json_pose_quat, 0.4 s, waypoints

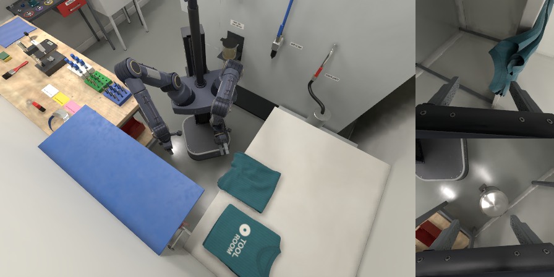R 405 -288 964, 0 0 -100, 100 7 0, 90. L 478 52 824, 94 6 -35, 33 22 92, 90. Base. Camera 908 -123 2055, -42 6 -91, 22 97 -3
{"right": {"position": [0.405, -0.288, 0.964], "rotation": [0.000, -0.683, -0.731, -0.002], "gripper": 0.090}, "left": {"position": [0.478, 0.052, 0.824], "rotation": [0.432, 0.498, 0.652, 0.374], "gripper": 0.090}, "base": [0.000, 0.000, 0.000]}

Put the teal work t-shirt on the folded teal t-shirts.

{"right": {"position": [0.404, -0.288, 0.964]}, "left": {"position": [0.457, 0.107, 0.843], "rotation": [0.432, 0.449, 0.611, 0.488]}, "base": [0.000, 0.000, -0.001]}
